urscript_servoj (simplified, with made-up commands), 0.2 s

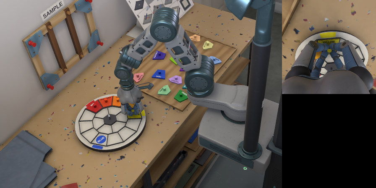R joints -14 -11 19 128 0 33 -62, 496 174 45, 0 0 -100, 4 100 0, 9, tips 0 -13 157, 14 0 156, 0 15 156, -14 0 156. Torso joints 578. Base. Camera -376 1017 1388, 48 -50 -72, -80 -58 -13
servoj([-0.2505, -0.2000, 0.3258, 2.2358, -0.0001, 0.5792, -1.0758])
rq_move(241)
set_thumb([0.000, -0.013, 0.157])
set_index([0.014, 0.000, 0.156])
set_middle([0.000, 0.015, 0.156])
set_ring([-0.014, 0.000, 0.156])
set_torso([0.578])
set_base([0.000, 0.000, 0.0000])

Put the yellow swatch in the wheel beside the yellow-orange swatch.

servoj([-0.2503, -0.2007, 0.3057, 2.2334, -0.0002, 0.6022, -1.0747])
rq_move(237)
set_thumb([0.000, -0.015, 0.157])
set_index([0.016, 0.000, 0.156])
set_middle([0.000, 0.017, 0.157])
set_ring([-0.016, 0.000, 0.156])
set_base([0.000, 0.000, -0.0001])
